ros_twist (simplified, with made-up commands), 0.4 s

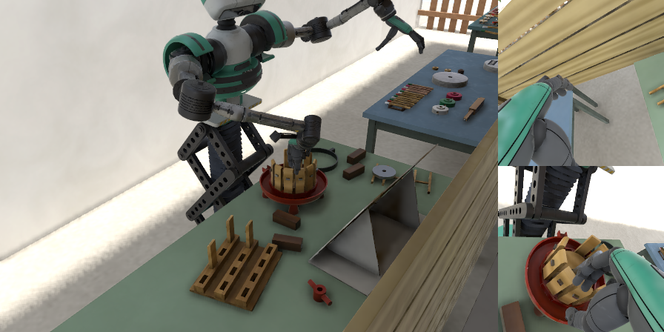R 417 -156 962, -5 2 -100, -72 70 5, 30, tips 15 24 124, 23 69 126, 6 69 126, -10 40 66, -22 39 59. L 485 457 1193, -1 0 -100, -94 -34 1, 96, tips 15 32 111, 21 -125 111, 4 -125 113, -12 -126 108, -30 -122 88. Base. Camera 1064 -1177 1695, -54 66 -52, 78 62 -3

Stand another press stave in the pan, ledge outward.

right_twist: {linear: {x: -0.002, y: -0.117, z: -0.025}, angular: {x: -0.01, y: -0.01, z: -1.04}}
right_gripper: {position: 0.031}
right_thumb: {thumb_x: 0.000, thumb_y: 0.000, thumb_z: 0.000}
right_index: {index_x: 0.000, index_y: 0.000, index_z: 0.000}
right_middle: {middle_x: 0.000, middle_y: 0.000, middle_z: 0.000}
right_ring: {ring_x: 0.000, ring_y: 0.000, ring_z: 0.000}
right_little: {little_x: 0.000, little_y: 0.000, little_z: 0.000}
left_twist: {linear: {x: 0.000, y: 0.000, z: 0.000}, angular: {x: 0.00, y: 0.00, z: 0.00}}
left_gripper: {position: 0.096}
left_thumb: {thumb_x: 0.000, thumb_y: 0.000, thumb_z: 0.000}
left_index: {index_x: 0.000, index_y: 0.000, index_z: 0.000}
left_middle: {middle_x: 0.000, middle_y: 0.000, middle_z: 0.000}
left_ring: {ring_x: 0.000, ring_y: 0.000, ring_z: 0.000}
left_little: {little_x: 0.000, little_y: 0.000, little_z: 0.000}
cmd_vel: {linear: {x: 0.000, y: 0.000}, angular: {z: 0.000}}
